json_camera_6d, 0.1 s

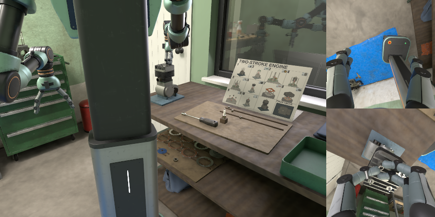R 43 -286 1425, 2 92 40, -26 39 -88, 0, tips 0 -10 129, 12 11 132, -12 0 127. L -489 -4 984, 3 92 39, 96 -13 23, 126, tips 0 75 145, 12 -74 147, -12 -74 147. Base. Camera 540, -2 -92 -40
{"right": {"position": [0.043, -0.286, 1.425], "rotation": [0.964, 0.089, -0.249, -0.264, 0.387, -0.883], "gripper": 0.000, "thumb": [0.000, -0.010, 0.129], "index": [0.012, 0.011, 0.132], "middle": [-0.012, 0.000, 0.127]}, "left": {"position": [-0.489, -0.004, 0.984], "rotation": [-0.261, -0.371, 0.891, 0.965, -0.129, 0.228], "gripper": 0.126, "thumb": [0.000, 0.075, 0.145], "index": [0.012, -0.074, 0.147], "middle": [-0.012, -0.074, 0.147]}, "base": [0.000, 0.000, 0.000]}

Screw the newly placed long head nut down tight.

{"right": {"position": [0.044, -0.286, 1.427], "rotation": [0.721, 0.260, -0.642, -0.692, 0.299, -0.656], "gripper": 0.000, "thumb": [0.000, -0.001, 0.123], "index": [0.012, -0.001, 0.125], "middle": [-0.012, 0.000, 0.126]}, "left": {"position": [-0.489, -0.004, 0.984], "rotation": [-0.261, -0.371, 0.891, 0.965, -0.131, 0.228], "gripper": 0.126, "thumb": [0.000, 0.075, 0.145], "index": [0.012, -0.074, 0.147], "middle": [-0.012, -0.074, 0.147]}, "base": [0.000, 0.000, 0.000]}
